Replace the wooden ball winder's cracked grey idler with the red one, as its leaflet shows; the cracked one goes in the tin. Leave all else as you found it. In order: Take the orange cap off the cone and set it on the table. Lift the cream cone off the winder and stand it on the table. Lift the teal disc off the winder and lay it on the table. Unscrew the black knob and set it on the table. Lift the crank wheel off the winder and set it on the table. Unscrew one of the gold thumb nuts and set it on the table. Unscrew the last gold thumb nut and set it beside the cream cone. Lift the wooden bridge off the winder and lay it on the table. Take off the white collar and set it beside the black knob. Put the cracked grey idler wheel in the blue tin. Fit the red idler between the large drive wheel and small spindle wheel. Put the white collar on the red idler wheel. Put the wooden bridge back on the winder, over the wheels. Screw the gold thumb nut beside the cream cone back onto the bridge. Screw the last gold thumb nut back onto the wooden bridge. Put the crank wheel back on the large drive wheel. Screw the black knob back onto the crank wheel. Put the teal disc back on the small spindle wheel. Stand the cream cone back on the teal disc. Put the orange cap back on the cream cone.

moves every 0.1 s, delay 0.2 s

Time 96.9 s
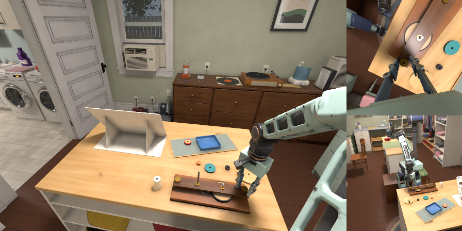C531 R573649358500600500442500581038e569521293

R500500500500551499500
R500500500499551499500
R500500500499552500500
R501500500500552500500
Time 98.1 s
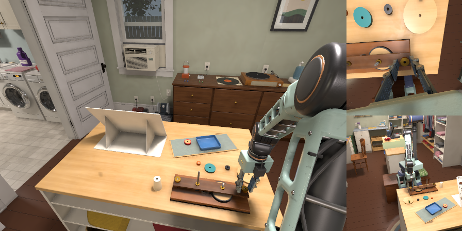C531 R573649358500600500600500494038e552518300

R500500500500552499500e492500503
R500500500500552499500
R501500500500551500500
R500500500500550500500
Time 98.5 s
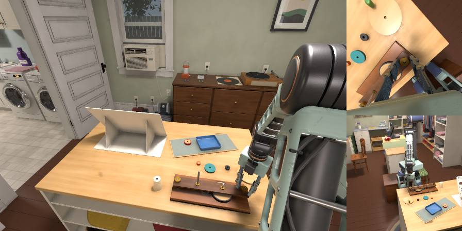C531 R573649358500600500565500424038e548517302

R500500500499538500500
R500500499499524500476
R500500500500511500500
R500500500
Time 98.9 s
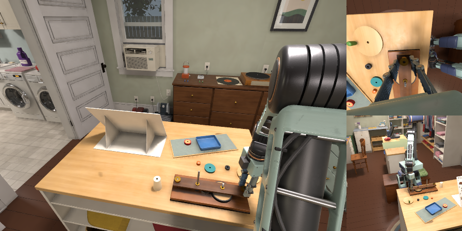C531 R573649358499600500497500400038e543518304

hold
hold
hold
hold
